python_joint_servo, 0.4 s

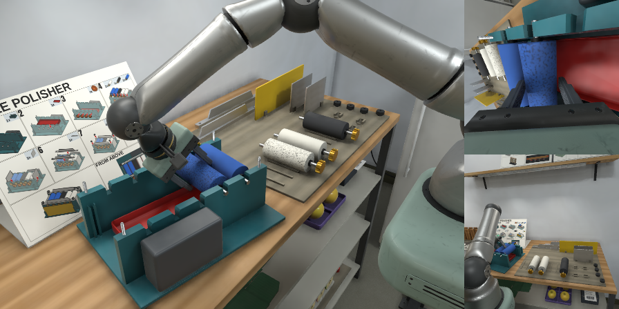R joints -13 60 35 77 -51 91 -109, 538 208 929, -12 -60 -79, 15 77 -62, 62. Torso joints 573. Base. Camera 35 725 1408, 53 -67 -52, -79 -61 0
arm.servo_j([-0.227, 1.045, 0.606, 1.338, -0.889, 1.583, -1.896])
arm.gripper.move(0.062)
torso.move(0.573)
base.move(0.000, 0.000, 0.000)

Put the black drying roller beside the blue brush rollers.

arm.servo_j([-0.252, 1.013, 0.610, 1.273, -0.843, 1.656, -1.875])
